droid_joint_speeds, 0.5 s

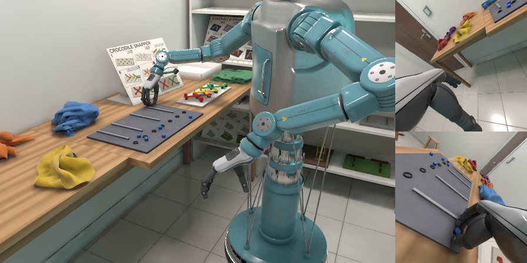R joints 37 46 -26 68 80 -61 -51, 538 -386 25, 0 0 -100, 72 69 0, 22, tips 15 28 125, 24 65 126, 6 66 126. L joints -41 75 8 124 22 -37 57, 348 400 27, 0 0 -100, -100 0 0, 96, tips 15 12 123, 21 -106 124, 4 -106 125. Torso joints 309. Base. Camera 540 1181 569, -13 -90 -41, -99 14 0

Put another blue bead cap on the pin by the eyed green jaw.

[0.00, 0.00, 0.00, 0.00, 0.00, 0.00, 0.00, 1.00, 0.000, 0.021, -0.002, 0.000, -0.017, -0.002, 0.000, -0.015, -0.002, 0.00, 0.00, 0.00, 0.00, 0.00, 0.00, 0.00, 0.00, 0.000, 0.000, 0.000, 0.000, 0.000, 0.000, 0.000, 0.000, 0.000, 0.000, 0.000, 0.000, 0.000]
